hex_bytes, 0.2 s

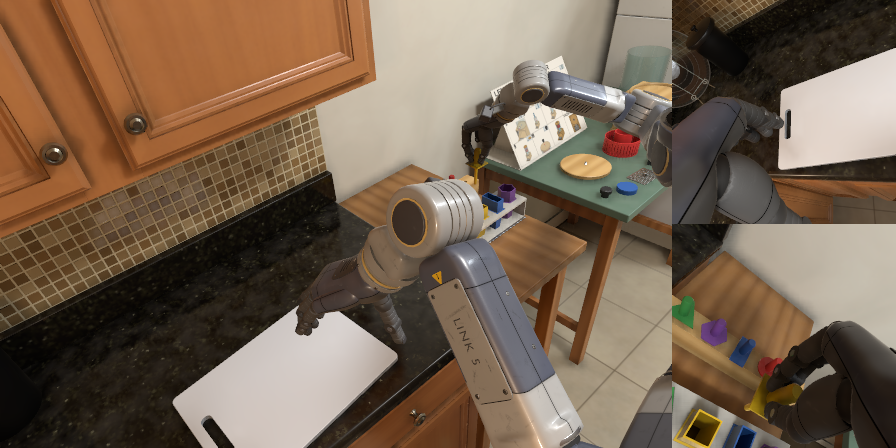R 267 574 991, -1 100 0, -60 -1 80, 8, tips 15 33 125, 23 55 125, 6 57 126, -10 41 57, -22 41 51. L -42 458 396, 0 100 0, 91 0 -42, 96, tips 15 12 123, 21 -106 124, 4 -106 125, -13 -107 122, -28 -104 102. Base. Camera 795, -9 59 80, 99 15 0

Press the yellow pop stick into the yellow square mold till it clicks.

8EB6D8888800800800FFF8008008008008008008008008008058167F68008008007FB800801800800800000800800800800800800800800800800800800800800800800800800
